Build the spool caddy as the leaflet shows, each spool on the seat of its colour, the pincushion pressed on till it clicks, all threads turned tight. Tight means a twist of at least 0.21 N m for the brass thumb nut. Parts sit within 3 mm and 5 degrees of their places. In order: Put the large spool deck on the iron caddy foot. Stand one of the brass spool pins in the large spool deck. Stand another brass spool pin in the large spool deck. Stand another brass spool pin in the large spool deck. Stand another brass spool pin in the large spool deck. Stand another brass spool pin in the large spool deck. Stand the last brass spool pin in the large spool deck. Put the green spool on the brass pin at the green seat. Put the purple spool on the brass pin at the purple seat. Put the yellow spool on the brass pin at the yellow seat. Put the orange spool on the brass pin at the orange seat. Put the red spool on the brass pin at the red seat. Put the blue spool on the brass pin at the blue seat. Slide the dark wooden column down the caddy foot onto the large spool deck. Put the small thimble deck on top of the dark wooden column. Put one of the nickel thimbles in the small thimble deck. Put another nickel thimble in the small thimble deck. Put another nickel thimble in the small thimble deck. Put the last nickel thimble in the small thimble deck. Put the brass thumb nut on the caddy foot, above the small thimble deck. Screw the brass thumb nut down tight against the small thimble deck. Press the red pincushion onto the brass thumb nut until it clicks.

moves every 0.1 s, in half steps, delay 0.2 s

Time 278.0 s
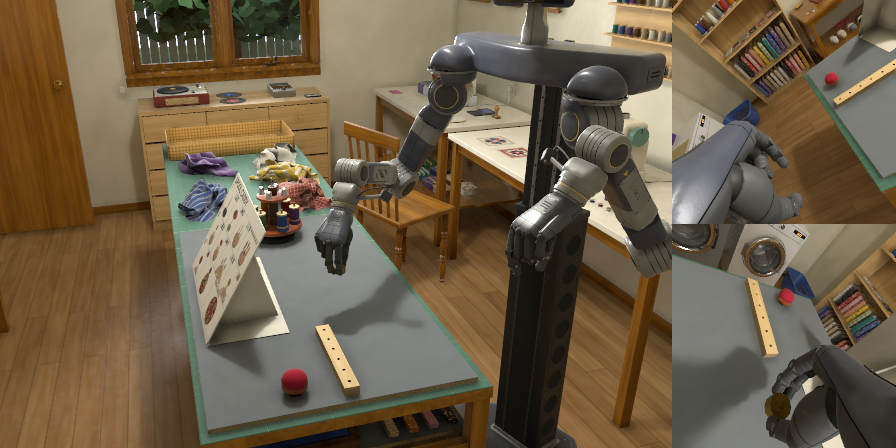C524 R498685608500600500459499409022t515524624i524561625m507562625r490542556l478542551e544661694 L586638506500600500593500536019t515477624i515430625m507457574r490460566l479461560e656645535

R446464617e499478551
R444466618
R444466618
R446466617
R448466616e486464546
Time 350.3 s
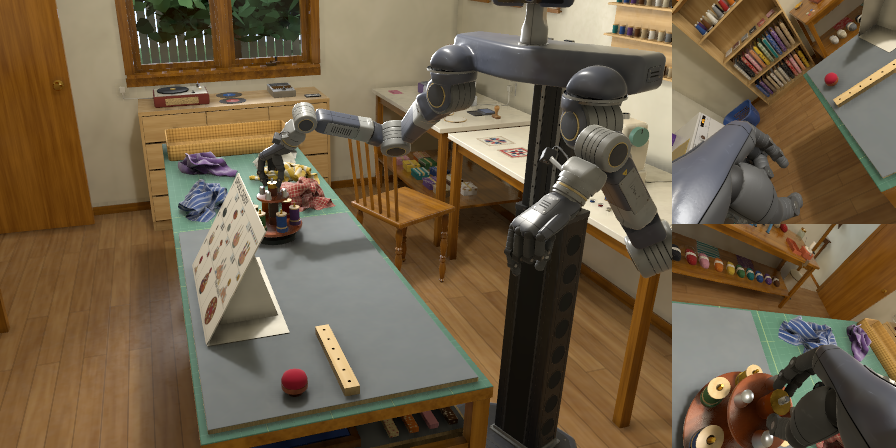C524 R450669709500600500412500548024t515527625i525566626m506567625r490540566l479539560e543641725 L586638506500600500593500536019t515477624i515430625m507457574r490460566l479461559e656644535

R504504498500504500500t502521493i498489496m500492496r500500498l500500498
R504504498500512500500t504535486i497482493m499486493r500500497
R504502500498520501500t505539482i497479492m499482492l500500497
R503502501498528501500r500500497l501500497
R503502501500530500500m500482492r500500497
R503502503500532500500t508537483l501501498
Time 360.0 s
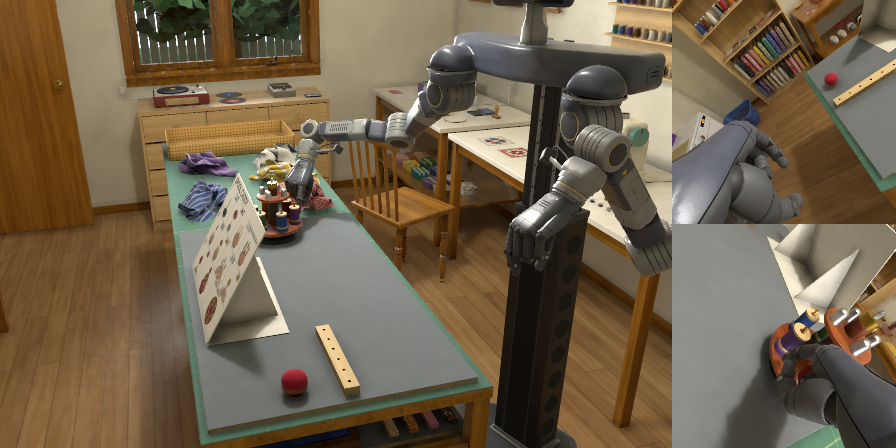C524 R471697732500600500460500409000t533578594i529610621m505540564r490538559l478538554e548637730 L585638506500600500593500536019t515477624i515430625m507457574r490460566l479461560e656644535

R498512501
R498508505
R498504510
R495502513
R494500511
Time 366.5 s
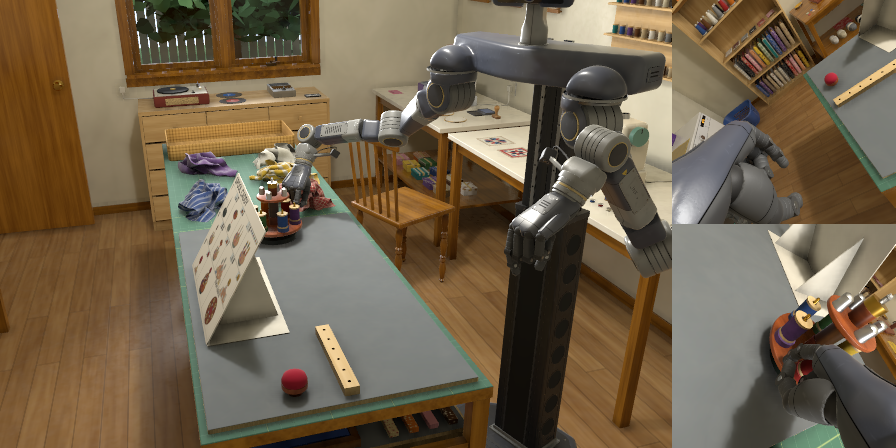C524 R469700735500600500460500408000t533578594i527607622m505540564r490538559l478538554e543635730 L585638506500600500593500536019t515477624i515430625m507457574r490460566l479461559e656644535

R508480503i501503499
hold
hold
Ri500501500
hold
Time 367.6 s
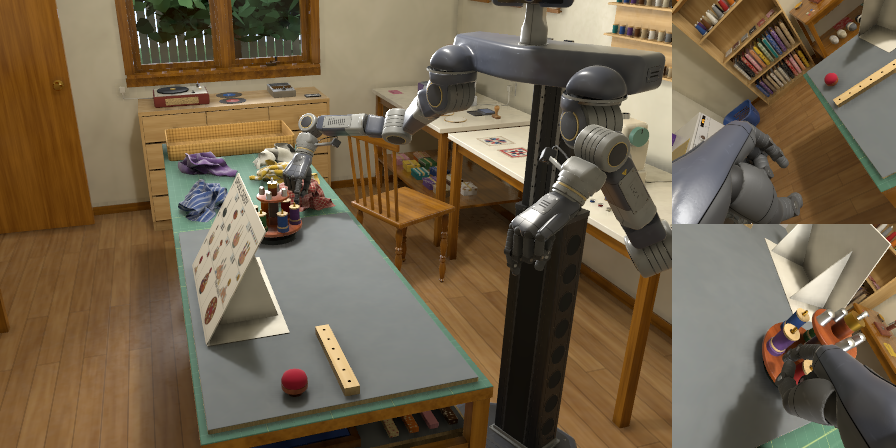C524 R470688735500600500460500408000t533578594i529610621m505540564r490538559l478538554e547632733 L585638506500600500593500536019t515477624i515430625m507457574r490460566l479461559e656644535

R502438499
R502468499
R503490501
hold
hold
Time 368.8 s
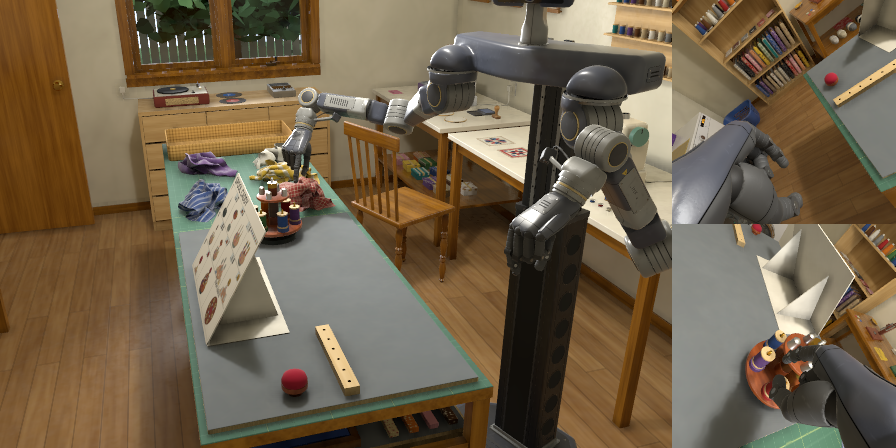C524 R470672735500600500460500408020t528542623i526608623m505547602r490538560l478538555e548627736 L585638506500600500593500536019t515477624i515430625m507457574r490460566l479461560e656644535

Rm500520500l500500502
Rt498493498l500500501
Rr500501501
hold
R496490491t500510501i500488502m500493500r500501501
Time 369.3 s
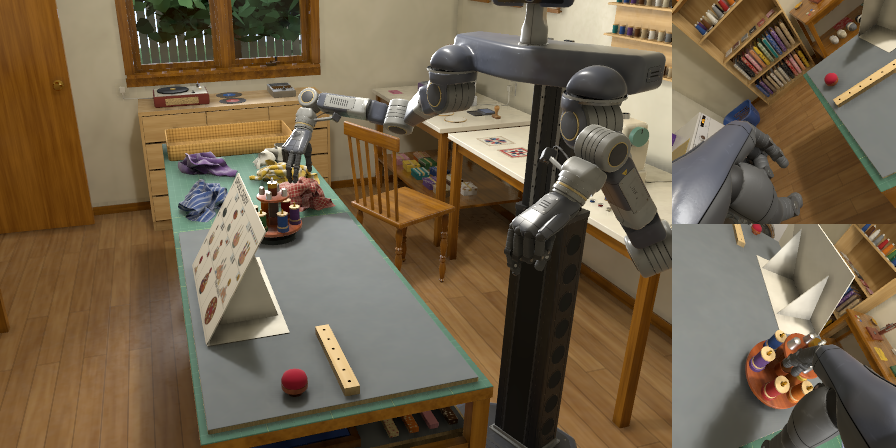C524 R470672735500600500460500408096t515488623i524606624m506605625r490539565l479538559e548627736 L586638506500600500593500536019t515477624i515430625m507457574r490460566l479461559e656644535

R479468468t500516501i500483502m500488500
R459446444500498500500t500515501i500484501m500488500
R444436426500496500500t500512500i500489500m500488500
R439442416t500513500i500489500m500488500e444468484
R439460414500498500500t500514500i500488500m500488500e443472476
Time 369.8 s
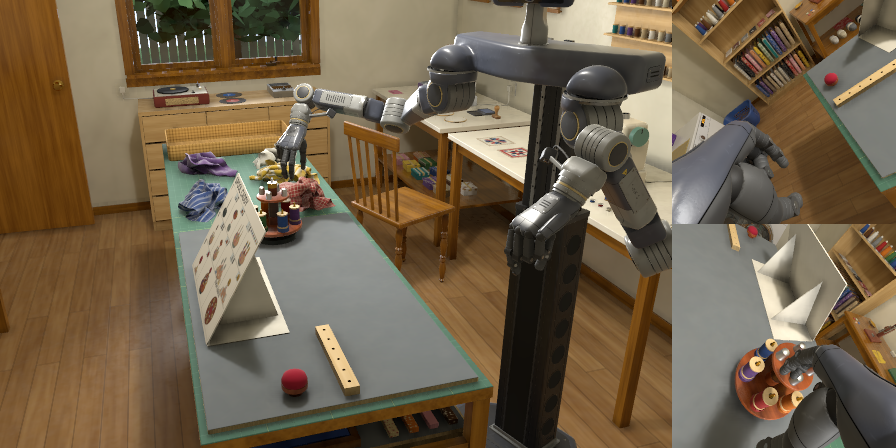C524 R463664727500600500461500408073t515503624i524589625m506594625r490540566l479538559e541624734 L586638506500600500593500536019t515477624i515430625m507457574r490460566l479461560e656644535

R447486427501498502500t500512500i500488500m500488500e450484472
R469516457499498503500t500503500i500495500m500489500
R488528483t500502500i500496500m500495500
R498518496t500502500m500496500
R503504501500500500500t500505499i500496499m500498499l500501500
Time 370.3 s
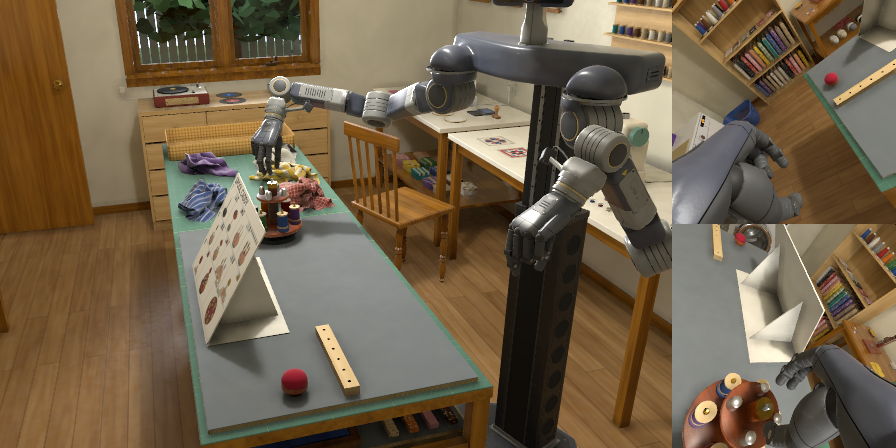C524 R449660709500600500463500407043t515518625i524575626m506576625r490540566l479538559e531621729 L585638506500600500593500536019t515477624i515430625m507457574r490460566l479461559e656644535

Rt500501500i500499500m500498500
Rt500501500i500501500
hold
Rt500502500i500499500m501498500
R503510501t500504500i500497500
R503524501t500501500i500499500m500499500
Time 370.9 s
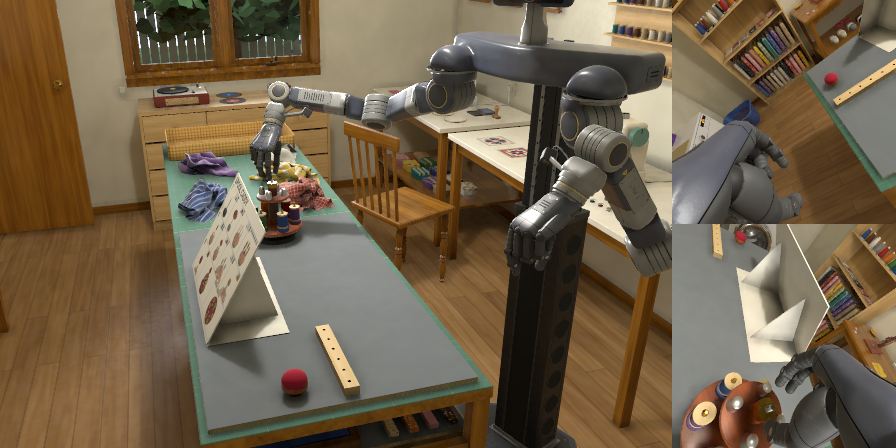C524 R449661709500600500463500407038t515520624i524573625m506573625r490540566l478539559e530621729 L585638506500600500593500536019t515477624i515430625m507457574r490460566l479461559e656644535

R503532501
R502530504
R503520501
hold
R503498501
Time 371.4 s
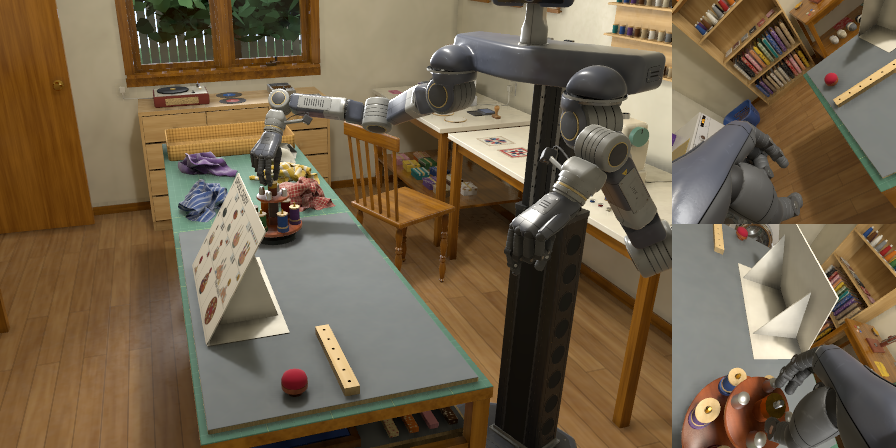C524 R449668709500600500463500407035t515522624i524572625m506572625r490540566l478539559e531624727 L585638506500600500593500536019t515477624i515430625m507457574r490460566l479461559e656644535

hold
Rt500502500i500497500m500497500
R503500501t500505500i500495500m500495500
R503504501i500495500
R503506501t500504500i500495500m500495500
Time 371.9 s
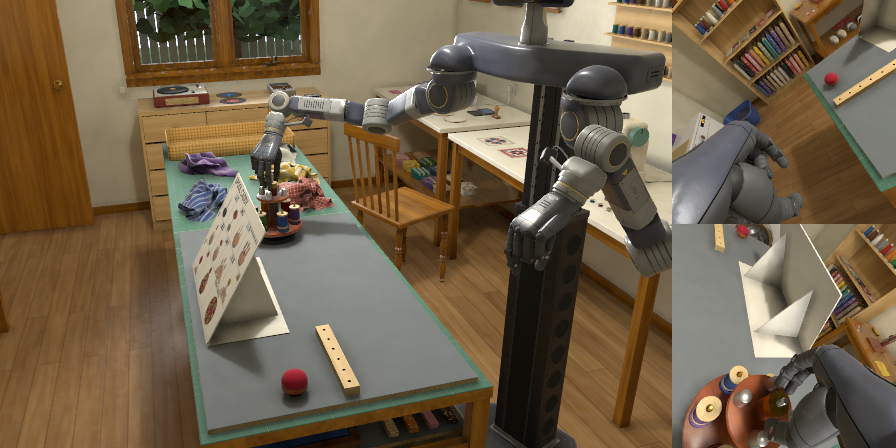C524 R449668709500600500463500407033t515522624i524571625m506571625r490540566l478539559e531624727 L586638506500600500593500536019t515477624i515430625m507457574r490460566l479461559e656644535

Rt500501500i500495500m500495500
R503500501t500499500i500499500m500495500
R503500501500504500500m500498500
R503502501500514500500t501513497i499494498m500495498r500500499
R503502503500524500500t502527491i498487496m500490495r500500497l500500497
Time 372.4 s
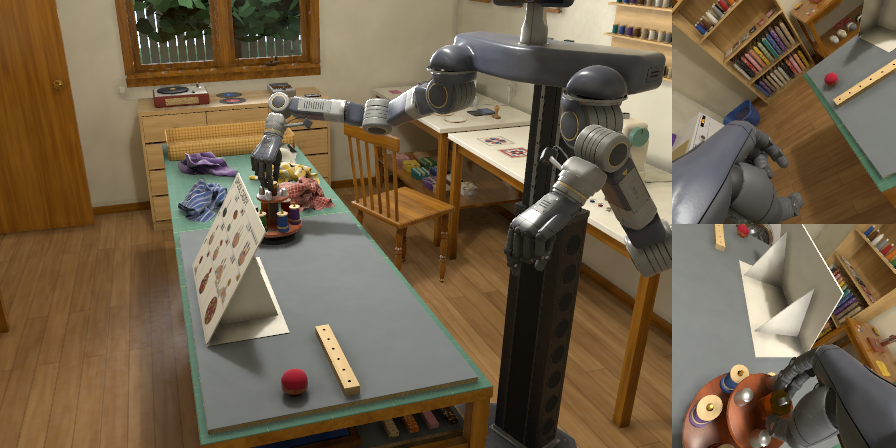C524 R449669709500600500463500407025t515525625i524566626m506564626r490540566l478539559e531625727 L586638506500600500593500536019t515477624i515430625m507457574r490460566l479461559e656644535

R503500503500530500500t502526492i498487496m500489495l501500497
R503500501501534502500t503527490i498485495m499487494r500500497e531516515
R503500501501536502500r500500497l501501498
R503498501500536500500t504529490i497485495m499486494l501501498
R501498502498534501500r500500497l500500498
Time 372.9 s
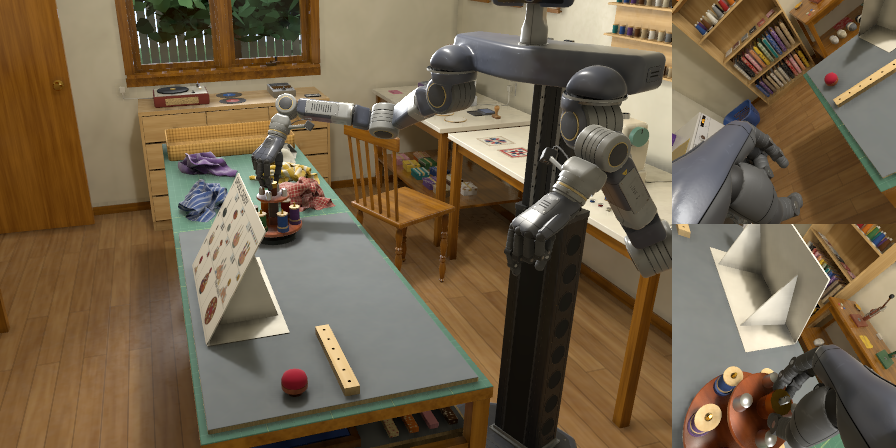C524 R449670709500600501440500420021t515528624i524565625m506564625r491540562l479539556e539629730 L586638506500600500593500536019t515477624i515430625m507457574r490460566l479461560e656645535

R501498502498534501500t504526490m500487494r500500497l500500498
R503498501500536500500t504528489i498484495m500487494l500500498
R503500501500536500500r499501498l500501498
R501500502501534502500t503528489r499501498l500501498e518506505
R503498501500534500500
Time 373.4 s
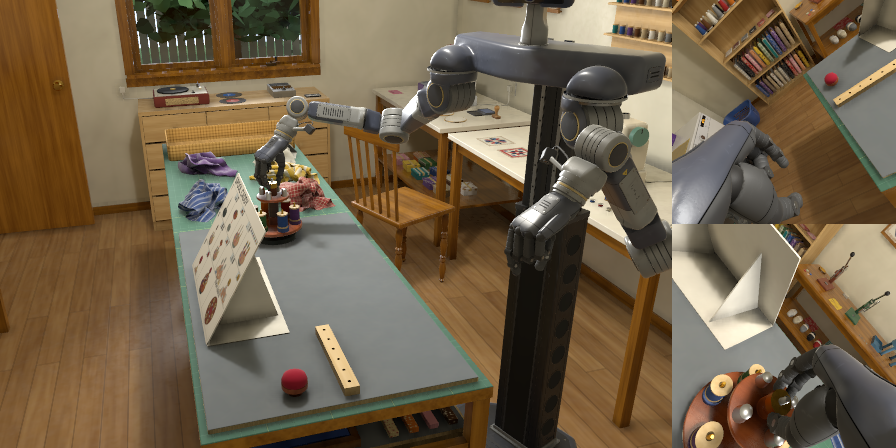C524 R449670710500600500417500444021t515528624i524565625m505563625r491540559l479540553e545634731 L586638506500600500593500536019t515477624i515430625m507457574r490460566l479461559e656644535

R503498501500536500500t503532487i497483494m500485493r500501499l500501499
R501500502500536500500t504530488m500485493l500501499
R501498502500534500500t503526490i497485495m500487494r500502499
R503498501500534500500t504528489
R503500501500536500500t504527490
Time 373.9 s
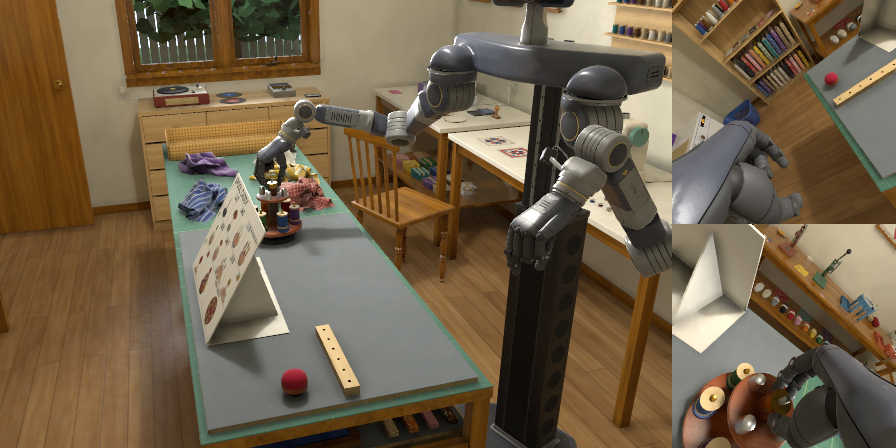C524 R449670710500600500403500474021t515528624i525564625m506563625r490541557l478542551e549636731 L586638506500600500593500536019t515477624i515430625m507457574r490460566l479461560e656644535

R503498501500536500500e499502498
R503498501500536500500t504529489
R503498503500536500500t505532487i497483494m499485493
R503498503500534500500t506536485i497481493m499483492
R503498503500534500500t507537483i497480492m499482491
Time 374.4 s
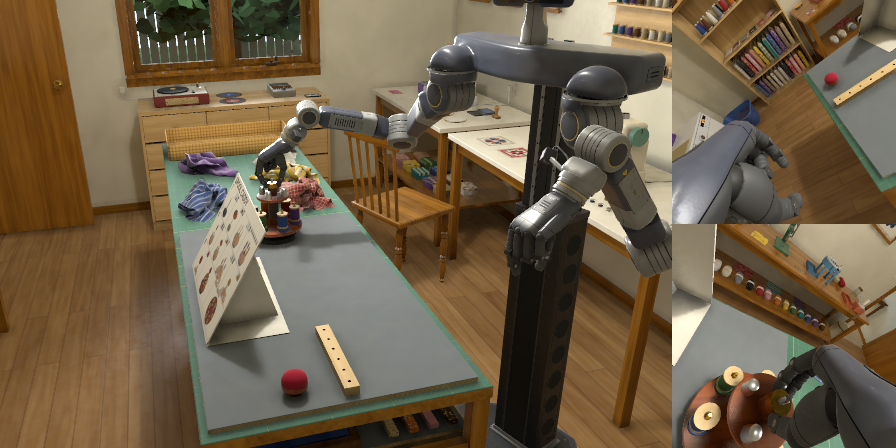C524 R449670710500600500400500508021t514528624i524565625m506564625r490543556l478542551e548638730 L586638506500600500593500536019t515477624i515430625m507457574r490460566l479461559e656644535

R502498504500536500500
R501498502500536500500t508533486i496481493m500485493
R503498501502536499500t510536483i495480492m500484492e480498489
R503498501502534499500
R501498502500524500500
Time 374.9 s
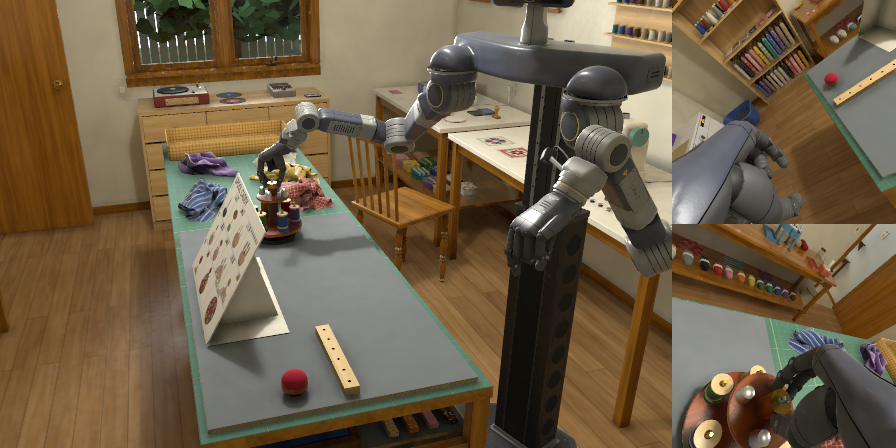C524 R449670710500600500408500540019t511529624i525564625m505562624r490543556l478542551e545639727 L586638506500600500593500536019t515477624i515430625m507457574r490460566l479461559e656644535

Rt511536483
hold
hold
Rt510532487i497482494m500486494
R501498502500498500500t504514496i499492498m500494498
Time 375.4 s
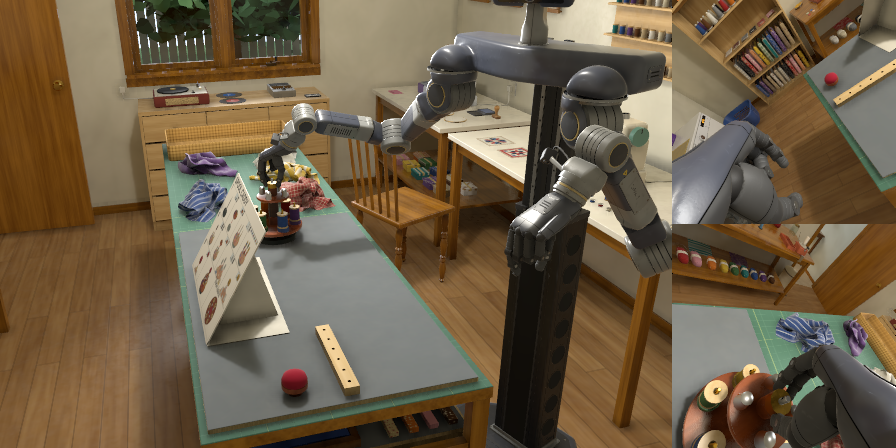C524 R450670710500600500415500552019t511529623i524564625m505562624r490543556l478542551e543639726 L586638506500600500593500536019t515477624i515430625m507457574r490460566l479461560e656644535

Rt500499500i500501500m500501500
R501496502t500498500i500502500m500502500
R503494501t500498500i499503500m500503500
R503494501500502500500t500497500i500504500m500504500
Rt502495500i500505500m500505500r500500503l500498503
R502498499t503496500i500503500m501504500r500499504l500499503
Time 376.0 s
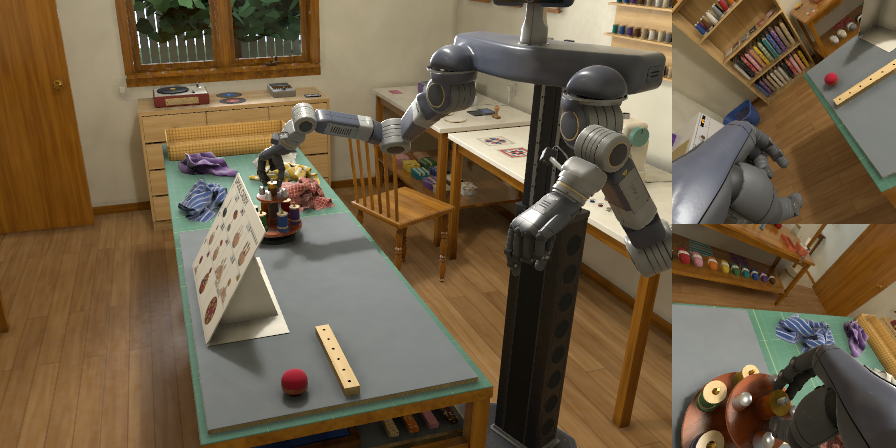C524 R449669710500600500414500552025t511525624i524567625m505565625r490543556l478542551e543639726 L585638506500600500593500536019t515477624i515430625m507457574r490460566l479461560e656644535

Rt503499500m501503500r500498507l501498506
Rl500500504
Rt502504500i500496500m501497500r500499506l501499505
R504500498t501504501i500495500m500496501
R504502498
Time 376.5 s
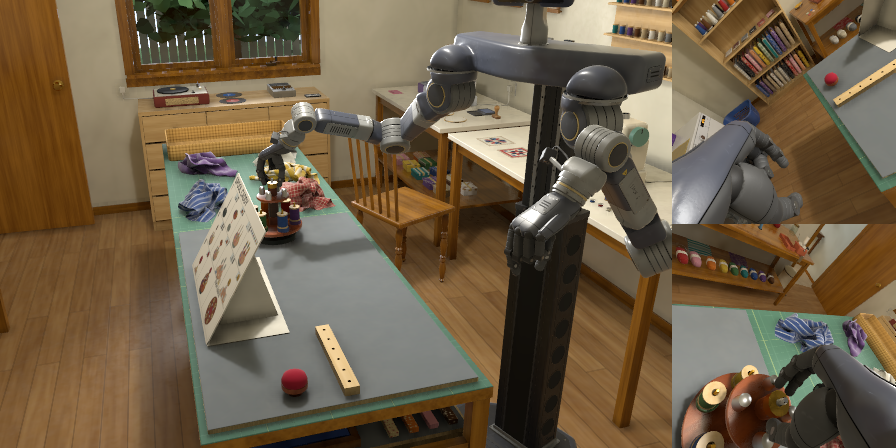C524 R449669710500600500415500552033t514522624i524571625m506570625r490541563l478540557e543639726 L586638506500600500593500536019t515477624i515430625m507457574r490460566l479461559e656644535

R504502498t500504500i500495500m500496500
R502502499t500502500i500499500m500495500
R502502499500502500500m500499500
R502502499500506500500t502516496i499493498m500493497r500500499l500500499
R504502500500514500500t503531489i498485495m499487494r500500497l500500497
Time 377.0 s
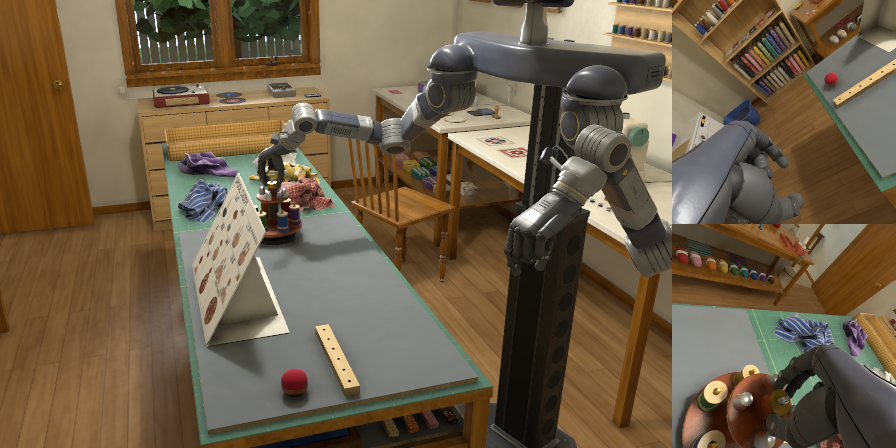C524 R449669710500600500415500552025t515526625i524566626m506565626r490540566l479539559e543639725 L586638506500600500593500536019t515477624i515430625m507457574r490460566l479461560e656644535

R503502501500524500500t505540482i497480493m499481491
R503502501500530500500r500500497e478496490
R503500501500532500500i497479493m500480491r500500497l501501498
R503500503500534500500t508537483l501501498
R503500503500534500500r500500497l501501498
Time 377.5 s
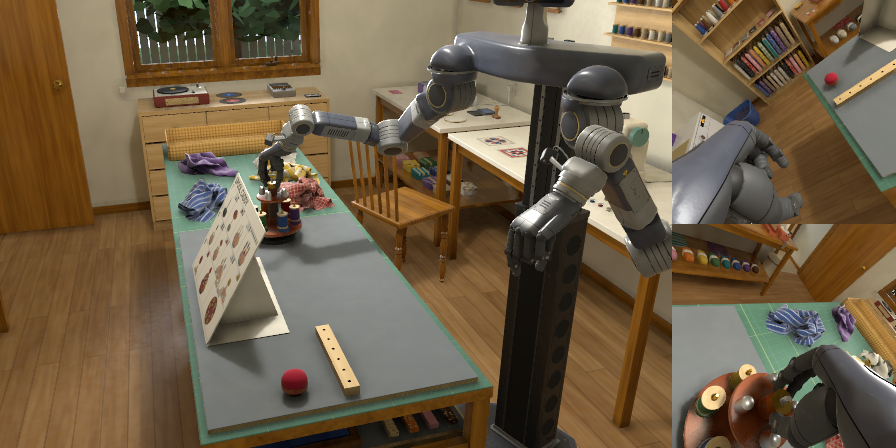C524 R450670709499600500426499568020t512530624i524565625m505565625r490540563l479540556e538639723 L586638506500600500593500536019t515477624i515430625m507457574r490460566l479461559e656645535

R503500503499534498500t511538482i495482492m498479490r500500497l500500498
R505500502499534498500
R505500502500534500500t514538482r500501497l500500498
R505500502500532500500e475490485
R505500502500520500500
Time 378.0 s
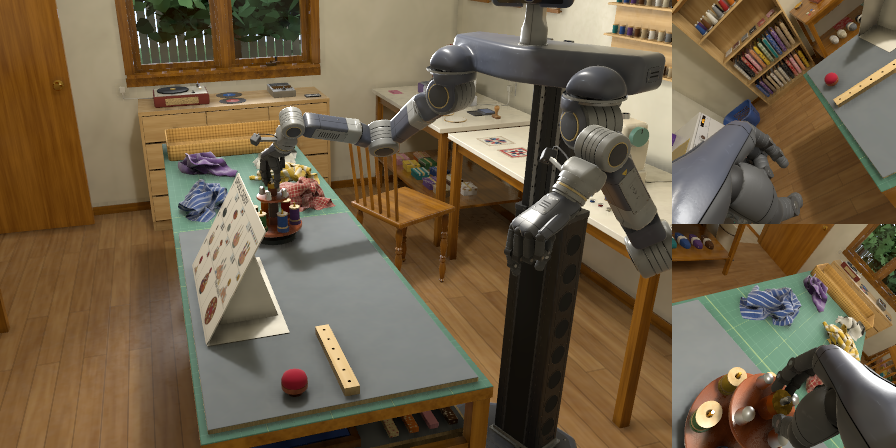C524 R449670709499600500451500587019t509530623i525563625m506565625r490540559l479540553e532639718 L585638506500600500593500536019t515477624i515430625m507457574r490460566l479461560e656645535

Rt515537482i495481493r499501499l500501499
hold
hold
R506494504499494498500t508520494i498489497m500489496
R506488504499484498500t499500500i501499500m500499500r501500500l500499500
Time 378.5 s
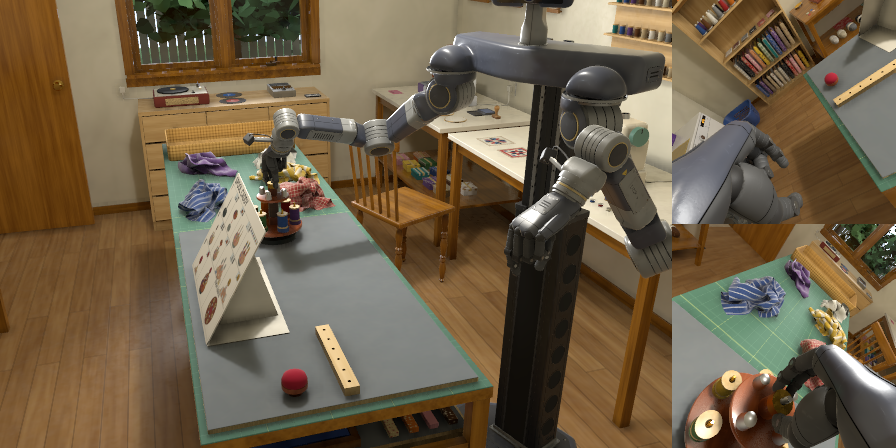C524 R449670709499600500461499592020t510530624i524564625m506565625r490542557l478541551e530638717 L586638506500600500593500536019t515477624i515430625m507457574r490460566l479461560e656645535

R504486505500476500500t499499500i501500500m500501500
R504488505500466500500t499498499i500502499m500503499
R503490503500448500500t499498499i500503499m500504499
R503494501500434500500t501493500i500507500m500507500r500499502l501500502e546502534
R500498500500428500500t503494500i499507500m500505500r500497503l501499503
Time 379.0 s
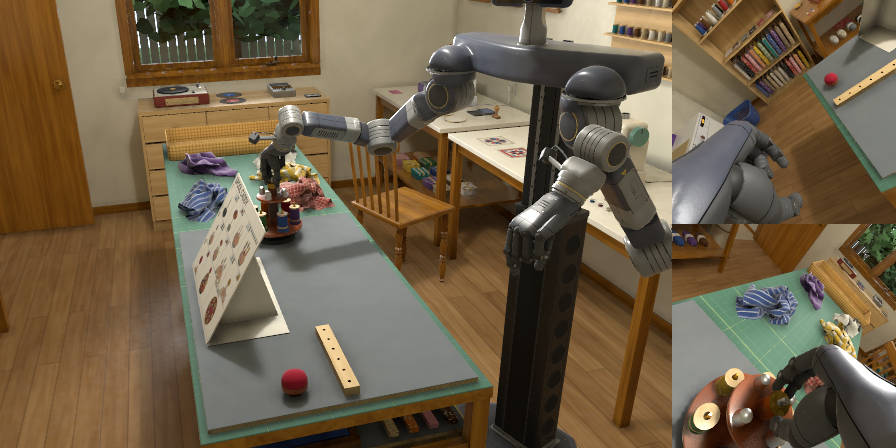C524 R450668710500600500441500580025t510526624i525566625m506567625r491542557l478541551e536639721 L586638506500600500593500536019t515477624i515430625m507457574r490460566l479461559e656645535

R498500501501426502500t504496500r499499506
R500500500498426501500t504499500i499501500l500499505e539494528
R502498499498430501500m501500500r500500503
R501498502499444503500t501501501r500500502l500500504
R501498502499462503500r500500502
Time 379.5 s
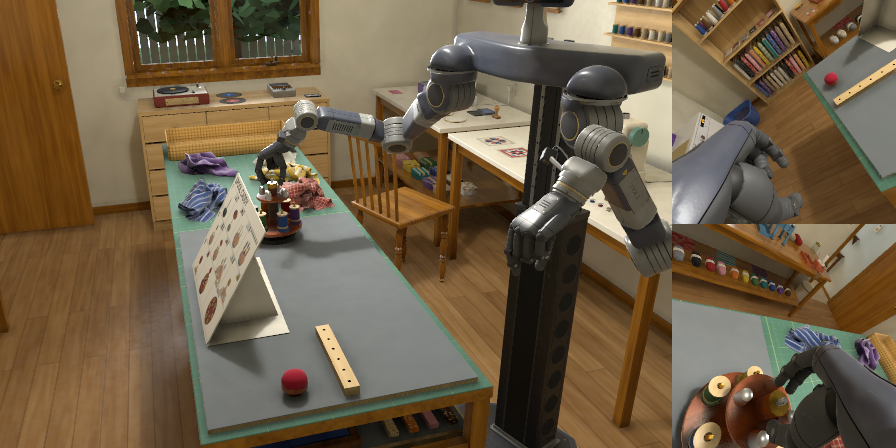C524 R449668709501600501403501525037t514521624i524573625m506573625r490540562l479539556e547638729 L585638506500600500593500536019t515477624i515430625m507457574r490460566l479461560e656644535

R502500499500476500500r500500502
R502500499500484500500r500500502
hold
R503500503500498500500l500500501
R503500501
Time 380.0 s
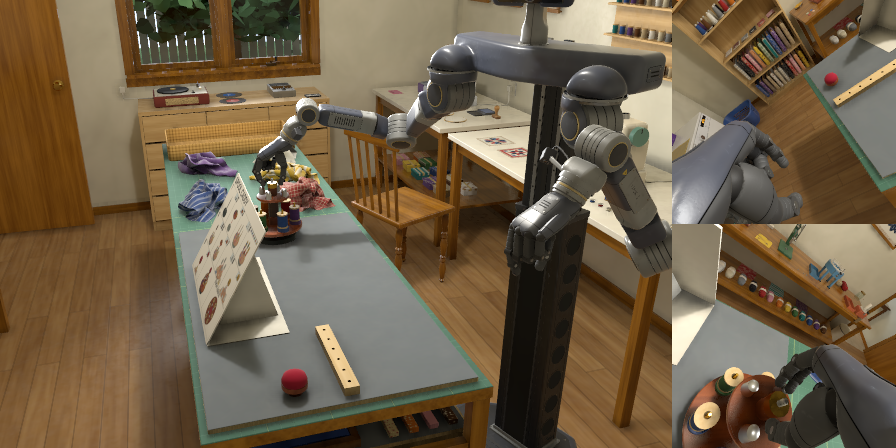C524 R449668709500600501400500496036t515522625i524572625m507573625r490540565l478539559e548637731 L585638506500600500593500536019t515477624i515430625m507457574r490460566l479461559e656644535

hold
Rt500505500i500496500m500496500
R503502501m500495500
R505504502t500505500i500495500
R505504502t501500500i500496500m500495500
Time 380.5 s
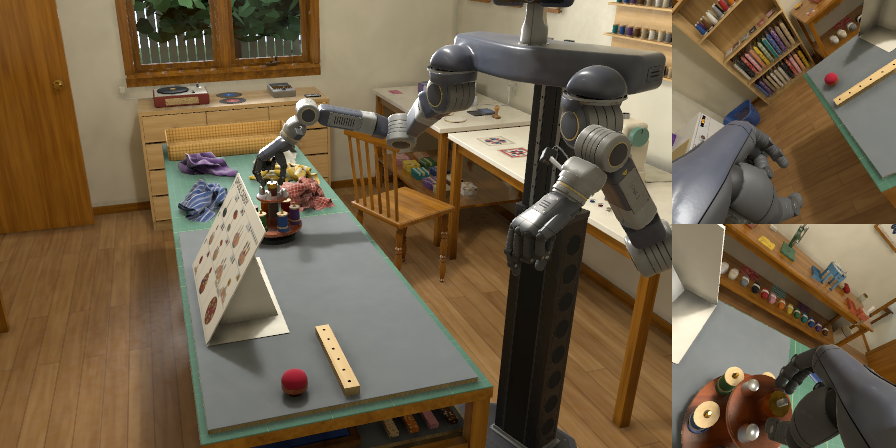C524 R449669709500600501400500496030t515525625i524570625m507570625r490540566l478539560e548637731 L586638506500600500593500536019t515477624i515430625m507457574r490460566l479461560e656644535

R503502501t500499500i500496500m500495500
Ri499500500m500495500
R503502501500504500500t500502500i500499500m499500500
R504502500500514500500t501517495i499493498m499494497r500500499l501500498e500500500
R504500500500524500500t503531489i498485495m499488494r500500497
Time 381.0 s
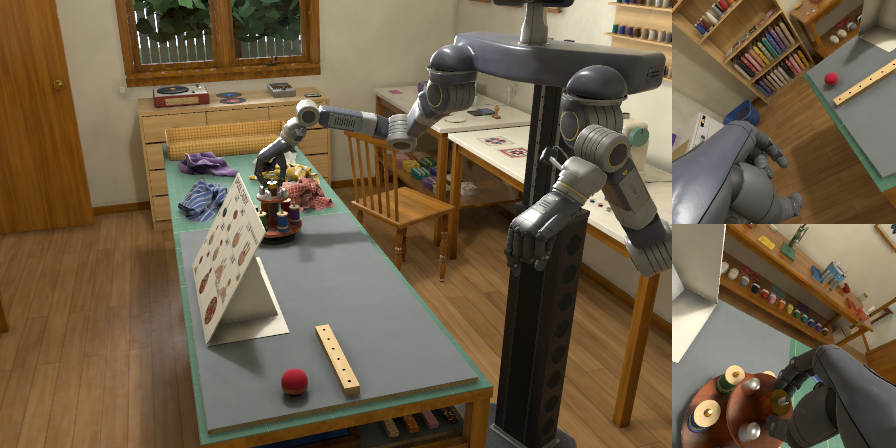C524 R449670710500600501400500497026t515525625i524567625m506565626r490540566l478539560e549638730 L585638506500600500593500536019t515477624i515430625m507457574r490460566l479461560e656644535

R503498501500528500500m500487494l501500497
R503498501498530501500i498485495m500486494r500500497
R503498501500532500500t506531488i498484495m500484493r500500497l501500498
R503498501500532500500t508534485i497482494m499482492r500500497l500500498
R503498501500530500500t510537483i496481493m498480491r500500497l500500498e486500493
